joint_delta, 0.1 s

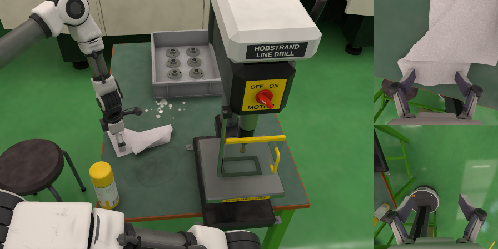R joints 128 0 66 0 -63 0, 679 -248 1047, 0 0 -100, 0 -100 0, 96. L joints 115 42 111 -99 -16 -100, 412 444 744, 1 0 -100, 33 -94 0, 89. Torso joints 663. Camera 592 -428 1732, 6 69 -72, 100 -9 0

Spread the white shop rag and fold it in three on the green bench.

R499500497500498500500 L489477462625517391498
